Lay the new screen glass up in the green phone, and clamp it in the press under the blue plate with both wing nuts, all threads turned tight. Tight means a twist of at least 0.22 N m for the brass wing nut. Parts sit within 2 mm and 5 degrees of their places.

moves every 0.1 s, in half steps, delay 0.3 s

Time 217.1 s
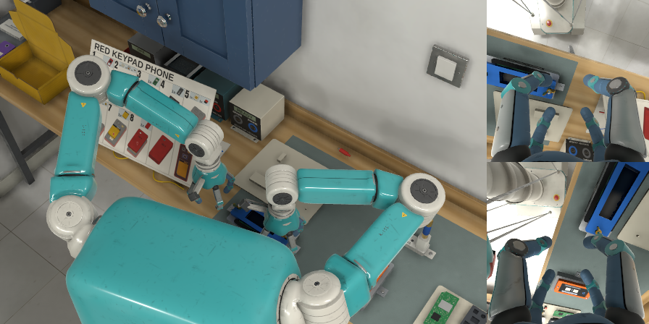C551 R511823452501600499589500546060t500463623i536500623m500536623r464500623e582777447 L468822487500600501408501461059t500536623i537500623m500464623r464500623e405745513

hold
L501498498
hold
hold
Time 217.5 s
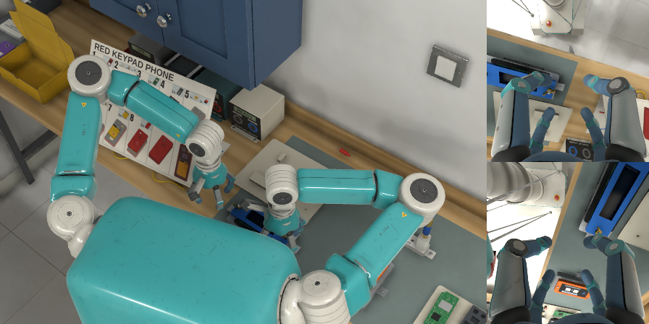C551 R511823452501600499589500546060t500463623i536500623m500536623r463500623e581778447 L468822487500600501408500461059t500536623i537500623m500464623r464500623e405745513

hold
hold
hold
hold
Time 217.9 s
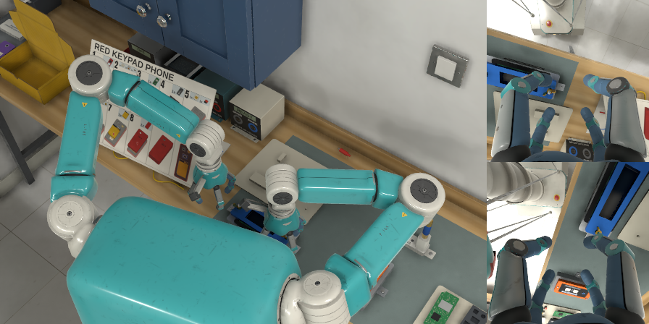C551 R511823453501600499589500546060t500463623i536500623m500536623r463500623e581778447 L469822487500600500408500461059t500536623i537500623m500464623r464500623e405745513

hold
hold
hold
hold
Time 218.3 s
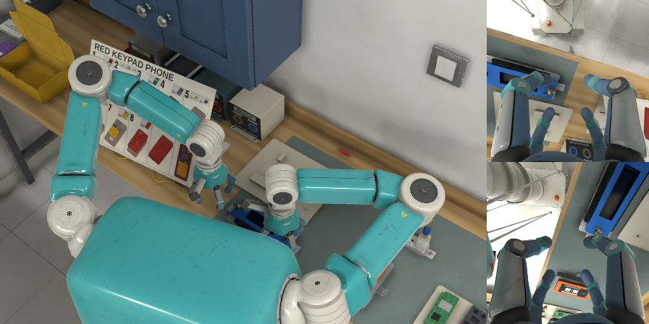C551 R511823453501600499589500546060t500463623i536500623m500536623r463500623e581778447 L469822487500600500408500461059t500536623i537500623m500464623r464500623e405745513

hold
hold
hold
hold
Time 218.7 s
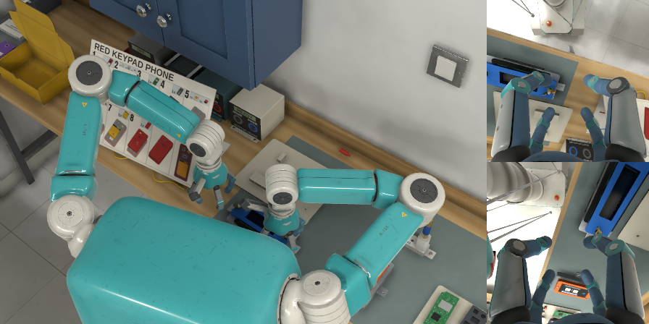C551 R511823453501600499589500546060t500463623i536500623m500536623r463500623e581778447 L469822487500600500408500461059t500536623i537500623m500464623r464500623e405745513

done
